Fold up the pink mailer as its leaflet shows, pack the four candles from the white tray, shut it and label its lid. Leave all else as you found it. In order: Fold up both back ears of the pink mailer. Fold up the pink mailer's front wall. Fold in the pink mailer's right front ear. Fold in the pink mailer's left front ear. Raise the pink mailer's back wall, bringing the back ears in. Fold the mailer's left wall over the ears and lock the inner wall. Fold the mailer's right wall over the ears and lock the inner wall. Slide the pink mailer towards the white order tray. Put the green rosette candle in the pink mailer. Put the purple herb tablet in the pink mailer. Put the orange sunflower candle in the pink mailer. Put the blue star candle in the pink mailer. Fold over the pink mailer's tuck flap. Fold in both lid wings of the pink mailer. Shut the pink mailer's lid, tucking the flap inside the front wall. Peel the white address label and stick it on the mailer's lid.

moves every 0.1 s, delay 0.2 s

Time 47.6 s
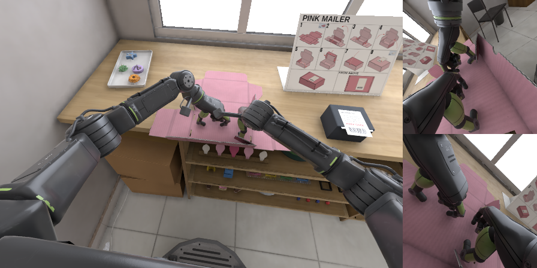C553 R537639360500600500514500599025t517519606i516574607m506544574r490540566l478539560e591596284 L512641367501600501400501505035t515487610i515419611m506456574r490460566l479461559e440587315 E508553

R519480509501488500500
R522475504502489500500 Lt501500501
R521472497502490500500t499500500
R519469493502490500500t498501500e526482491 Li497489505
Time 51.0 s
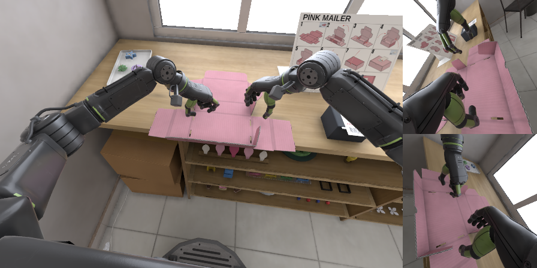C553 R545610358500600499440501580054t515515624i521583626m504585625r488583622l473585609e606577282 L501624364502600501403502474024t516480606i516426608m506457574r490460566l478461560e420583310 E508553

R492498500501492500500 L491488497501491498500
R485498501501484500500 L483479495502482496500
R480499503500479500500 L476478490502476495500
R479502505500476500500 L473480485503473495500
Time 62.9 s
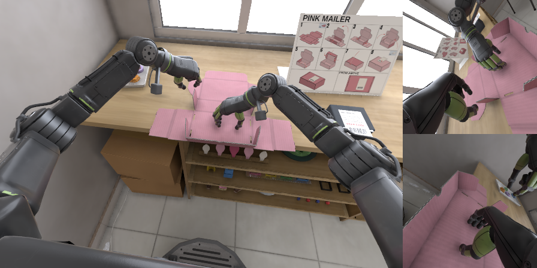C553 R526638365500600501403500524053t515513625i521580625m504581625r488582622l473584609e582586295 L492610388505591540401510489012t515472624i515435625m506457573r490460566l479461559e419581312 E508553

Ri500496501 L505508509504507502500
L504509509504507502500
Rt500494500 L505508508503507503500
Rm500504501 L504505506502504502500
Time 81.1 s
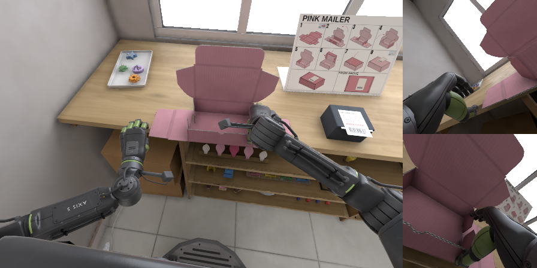C553 R544627354508596526521473594096t515490622i521606624m504605626r488607622l472603603e597600275 L453630349495564577505577436030t515476624i521431625m504431625r488430622l472428609e392605259 E508553

Rm501476503
Rt499502501
hold
hold
Rm501477502
hold
R502516497
hold
Rm500478502
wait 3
Rt500502500
Rm501479502
hold
Rt500503501
hold
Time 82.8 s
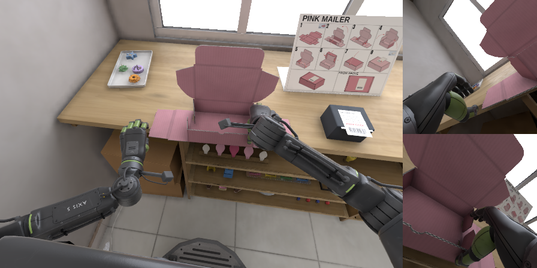C553 R544627354508596526521473594096t515490623i521606624m504605626r488607622l472603603e598600275 L453630349495564577505577436030t515476624i521431625m504431625r488430622l472428609e392605259 E508553

Rt500503501m500480502 L501508502502500501500
L502520504506499501500e510510500
L504524508507498501500
L505519513505499501500
Rt500502500 L505511519503499501500
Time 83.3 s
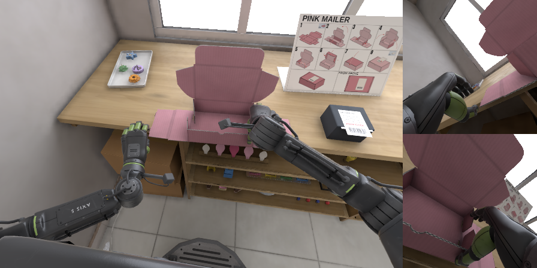C553 R544627354508596526521473594096t515491623i521606624m504606626r488607622l472603603e598600275 L454635350493559580505580441030t515476624i521431625m504431625r488430622l472428609e395609259 E508553

Rm500480502 L504503524
L504491520
Rt500501500 L504477510
Rm500481502 L506468503499500500500
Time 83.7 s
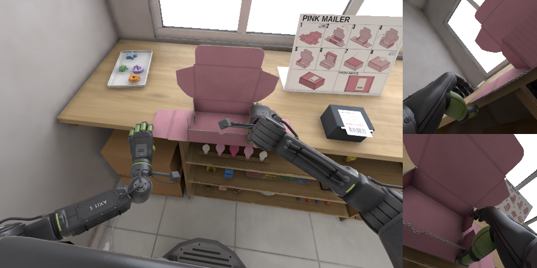C553 R544627354507596525520473594096t515491623i521606624m504606625r488607622l472603603e597600275 L455638358492556583505583444030t515476624i521431625m504431625r488430622l472428609e400612263 E508553

L508466501e495493507
L512467501498500500500e498495510
Rm502481502 L515469502
L518471501498500500500t500499500
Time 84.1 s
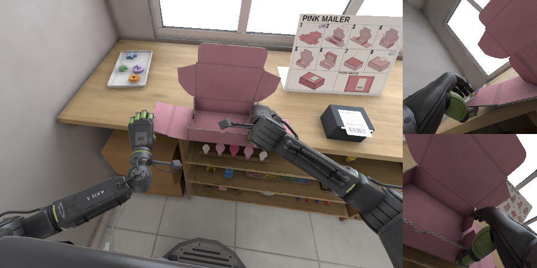C553 R544627354508596525521474594096t515491623i521606624m502606625r488607622l472603603e598600275 L458625359492557582505582443031t515477624i521431625m504431625r488430622l472428609e399609266 E508553

R499515498493499502500 L521472501498500499500
R499515498m504481502 L524475500497500499500t501498501
Rt501502501 L527479500496500500500
Rm505481502 L529482500496500500500t502496500i500502500m500501500r500505500l500505500e525508519
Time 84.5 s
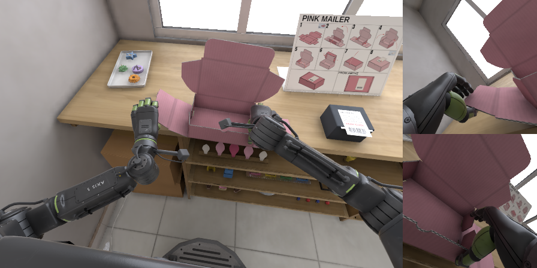C553 R544627354508596525521474594096t515490622i521606624m501606625r488607622l472603603e597600275 L466613359492559580506580441032t513477624i521431625m504430625r488430622l472428609e404612271 E508553

L531485500495501499500t503492498i500504499m500502499r500502500l500502500e527507520
L531488500493501499500t504493499i500503500m500502500r500499500l500499500e531507519
Rm504481503 L531491501489501499500t504495499e534505519
Rm504481503 L528495503485501498500i499502500e534502521
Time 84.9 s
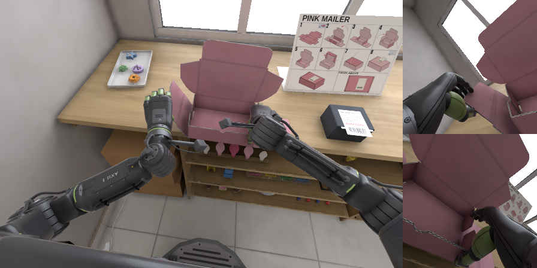C553 R544627354508596525521474594096t516489623i521606624m503606625r488607622l472603603e597600275 L478605358493565576505576436031t510477624i522430625m504431625r488433622l472431609e416615279 E508553

L524499505481502498500t507497500
L519503506477504499500m500499500
Rm504480503 L515506506475505499500
Rm504480503 L512508507475507499500t513496501
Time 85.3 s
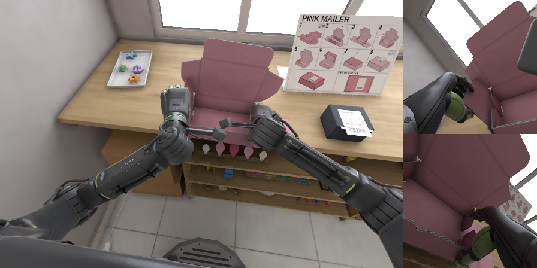C553 R545627354508596525522474594096t516490623i521606624m503607625r488607622l472603603e597600275 L489604358497580560501560420032t503478623i523430626m504432625r488430622l472428609e428614288 E508553

L511509507477510500500t511496501
L509509505480513501500t511498501i499498500m500498500r500498500l500498500
Rt499502500 L506509504483516502500t513504501i499491500m500492500r500492500l500494500
L505510502485519502500t512511501i500485500m501487500r500488500l501490500
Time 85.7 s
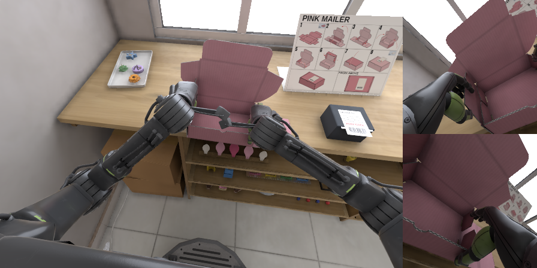C553 R545627354508596525522474594096t516490623i521606624m504607625r488607622l472603603e597600275 L494607358502595530486530406032t502478623i522433625m503431625r488430622l472428609e432610295 E508553

Rt499502500 L504509502487522501500t508512501i500485500m501486501r500493500l500488500e487489508
Rt500503501 L502508502490523501500t507512501i499488500m501486502r500493500
R500515497t500502501 L501507502493524502500t503506500i498492500m503486502r500495500l500495500
L500507503495526501500t501502500m504485502
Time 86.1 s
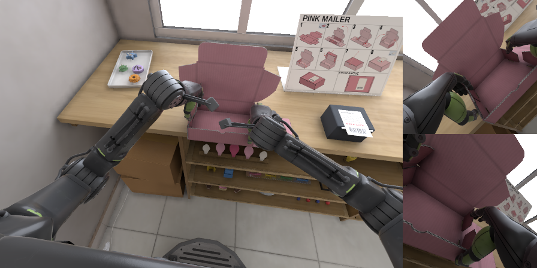C553 R544627354507596525521474594096t515491623i521606624m506607625r488607622l472603603e598600275 L495610358502599510457510411052t513488624i524418626m501425624r488420622l472416609e428605299 E508553

Rm500479503 L500506504496526501500t500499500i496499500m505484502
L500507504496526501500i495503499m505482502
Rt500501500 L500508504496527501500t500498500i494501500m504485503r500501500l500501500
L499510504497527501500t500488500i496503501m503499503r500510500l500511500
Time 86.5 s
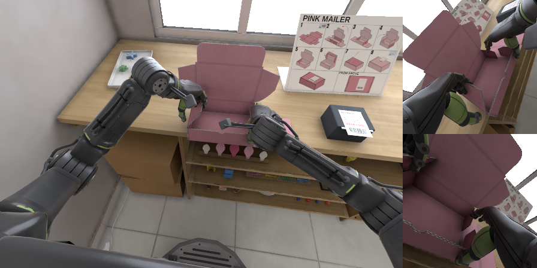C553 R544627354507596525521474594096t515491623i521606624m507607625r488607622l472603603e598600275 L494612359501600504426503432061t515491624i525407625m502424623r487416622l473413609e424600301 E508553

Rt501501500m499478503 L499511504497527501500m502501502
Rm499478502 L500513504497527501500t500497500i498510502m502497502r500502500l500502499
Rm498478502 L499514504498527501500t500492499i498517502m502497501
Rt501501500 L498514504498527501500t501481496i498523502m501499501l500496500
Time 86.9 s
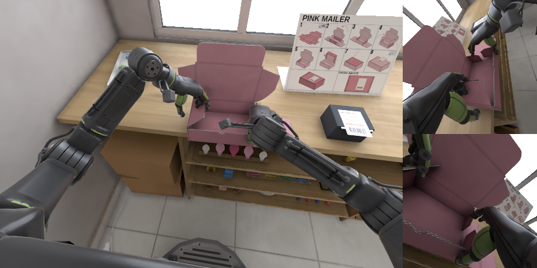C553 R544627354507596526520473594096t515491623i521606624m506607625r488607622l472603603e597600275 L493614361500600502406501466052t515481625i522400624m503429623r487424622l473423609e424596305 E508553

Rm498478502 L498514504498526501500t502474493i499527501m501499501
L497513502498520502500t502482494i499527501
Rt501502501 L496511499498510502500t501486495i500533499m501502501r500499501l500507500
Lt500497499i500530500m501499502
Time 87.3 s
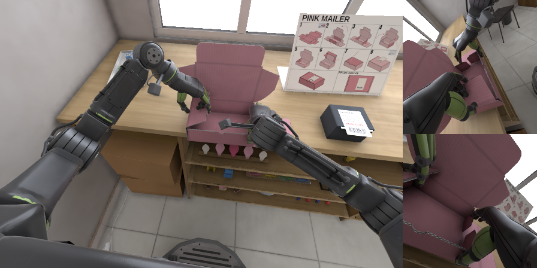C553 R544627354507596526520473594096t515491623i521606624m504606625r488607622l472603603e597600275 L494616363502600502400502503027t517461620i521402624m503436621r488429620l472418609e429591310 E508553

Lt499504502i500522499m500496503
Rm501480503 Lt498526507i501515499m500482505r499489503l500501500
Rt501502500 Li501517499m500478506r499488503l500499500
Li501519499m500476506r499486504
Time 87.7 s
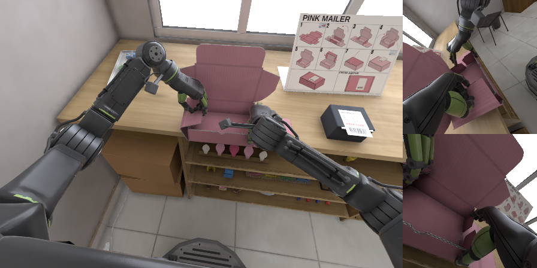C553 R544627354507596526520473594096t515490623i521606624m503606625r488607622l472603603e598600275 L493617363501600502400501508014t517458619i520415625m504443620r488436619l472425609e429591310 E508553

Rm502480503 Li501522498m500477506r499487503
Rt501502501 Li501523497m499477505r499487502
Rt501502501 Li500511498m499494501r500501500
Li500504499m500507499r501505499
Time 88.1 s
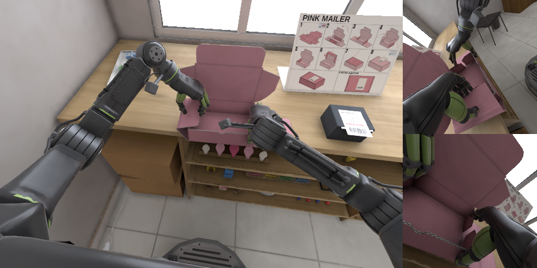C553 R544627354507596526520473594096t516491623i521606624m503606625r488607622l472603603e597600275 L493618363500600501400500508039t515480624i521433624m504420626r487422622l472424609e429591310 E508553

R501511496 L499501501i500499501m500511499
R501505495494498502500t500502500 Li500495501
R501499495 L500503500501496504500i500493502r500501500
R501494494496498503500 L501506498504491509500i500492501
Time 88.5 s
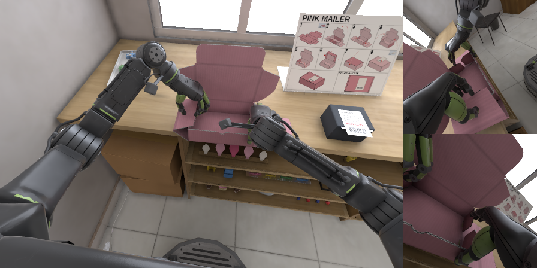C553 R544627353507597525520474595096t516491623i521606624m504607626r488607622l472603603e598600274 L493618363500600500400500509034t515480624i521438624m504424626r488425622l472424609e429591310 E508553

R501490496t499497500 L502509496505488511500i500492501
R500493497499499501500t499496500m500511499 L503509495506487511500i500495501
Rm499517498 L502510495506487511500
Rt500499500m499517498 L502510496505487511500i500502500m500503499r500502500l500502500
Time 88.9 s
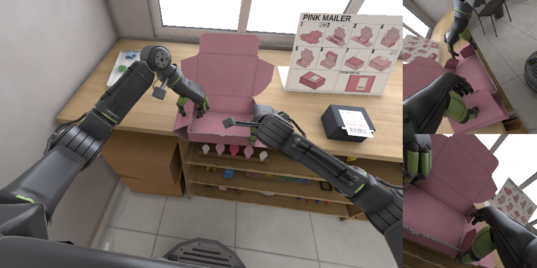C553 R544625351504597522518478596091t515490623i521606624m505587628r488607622l472603603e599599273 L493621362487599505401487495039t514481624i521429625m504426626r488426622l472424609e428592308 E508553

Rm499510498 L503511496504489510500t502495500m500502500r500507500l500506500
L503514496504492508500t504490499i500504499m500502499r500506500
L502517496502494505500m500501500
L501518496501496502500
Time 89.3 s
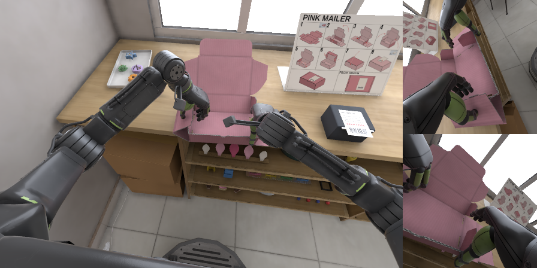C553 R544624351504598521518478596096t515488623i521606624m504605626r488607622l472603603e599598274 L493624361470595509407473476040t509484624i521429625m504428625r488430622l472428609e430593308 E508553

L499516499501498501500t502495500i500501500m500501500r500501500l500502500
R500499499 L498515499t502495500i500502500r500502500
L499511499m500502500
Lt502495500i500503500m500502500r500502500l500501500
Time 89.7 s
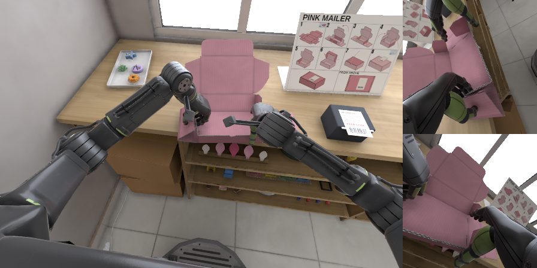C553 R544624351504598521518478596096t515488623i521606624m504606625r488607622l472603603e599598274 L493631361466594509409470471031t514477624i521431625m504429625r488433622l473432609e430596306 E508553

Lt501495499l500502500
hold
hold
hold
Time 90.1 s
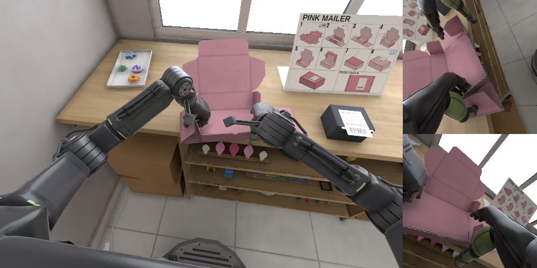C553 R544624351503598521518478596096t515488623i521606624m504606625r488607622l472603603e599598274 L493633361466594509409470471029t514476624i521432625m504431625r488435622l473433609e430596306 E508553

hold
R499498498
R499498497
hold
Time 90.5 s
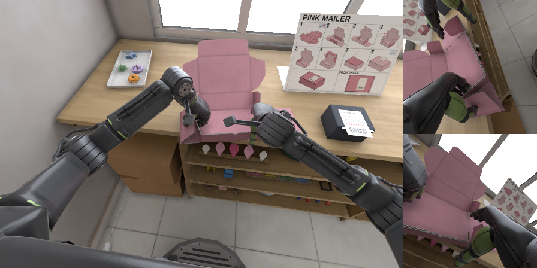C553 R544624351504598521518478596096t515488623i521606624m504606625r488607622l472603603e599598274 L493633361466594509409470471029t514476624i521432625m504431625r488435622l473434609e430596306 E508553

hold
Lt500495500
R500497500t500504501i500494501m500495500r500495500l500496502 L499501499t500496500i500501500
R500483500500499500500t500511501i500484501m500488500r500488500l500490505 L499494499t500498500
R499467500500498500500t500513501i500485501m500488500r500488500l500490505 L499486500t500501500i500499500m500499500r500499500l500499500
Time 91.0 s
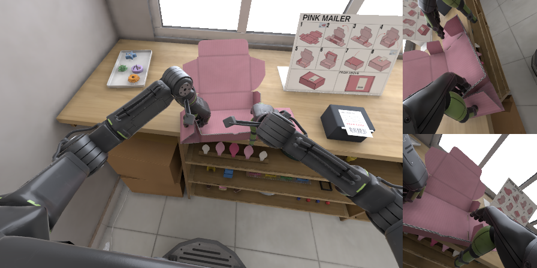C553 R544624351504598521518478596096t515489623i521604625m504605625r488606622l472602604e599598274 L493633361466594509409470471029t514476624i521432625m504431625r488435622l473434609e430596306 E508553

R500465502499494499500t500512500i500488500m500488500r500488500l500489503 L500480501500500499500i500499500
R499473504498489499500t500511500i500490500m500488500r500488500l500490502e509481509 L501479500
R500484507498483499500t500511500i500495500m500489500r500489500 L501479500500499498500m500499500r500499500l500499500
R500493510497478498500t500505500i500496500m500495500r500495500 L501478501501499496500
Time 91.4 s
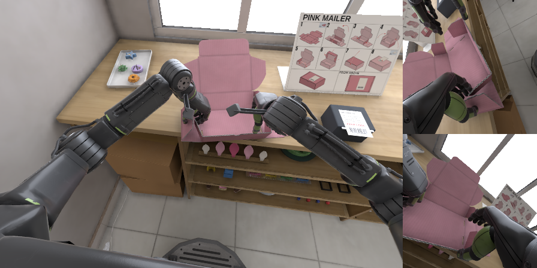C553 R544611352502598520509480598068t515505624i521586625m504589625r488589622l472586609e602592277 L493626361466594509409470471032t514477624i521431625m504431625r488434622l473433609e430594308 E508553

R500498511497475497500t500504500m500496500r500497500 L499476502502498493500
R498499511497473498500t500503500i500496500m500499500 L498475503502498490500
R499500511496473498500t500502500i500499500m500498500 L498474504503498488500
R499500512496473498500t500504500i500497500m500498500 L498473505504497486500
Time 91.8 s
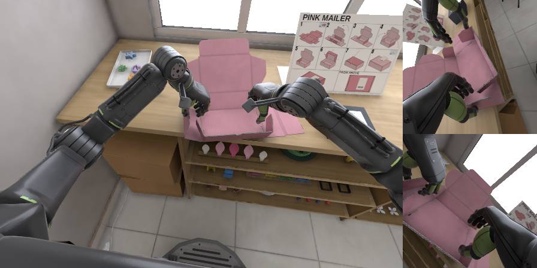C553 R543610357499599516472485595055t515512624i521581625m504582625r488583622l472584609e606586278 L493616362476597510407480468032t514477624i521431625m504430625r488434622l473432609e428592308 E508553

R499500512497474498500t499500500i500501500m500499500 L498473506504497485500i500498500r500498500l500498500
R498500511497474498500t500499500 L497474505504497485500t501500500m500499500r500495500l500494500
R498500511497473497500 L498482503503498490500r500495500
R498500512497473497500t500499500 Li500499500
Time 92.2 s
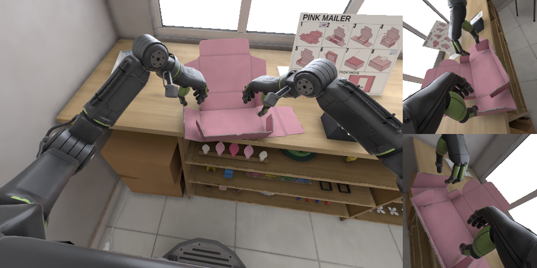C553 R543610362497600509437492577053t515513624i521581625m504581625r488582622l472584609e605580282 L494605365497599516407503463032t514477624i521430625m504430625r488431622l473430609e423593306 E508553

R499500512497473498500 Lt500501500
R498501511497473498500
R496506509497474497500
R493514507498476497500
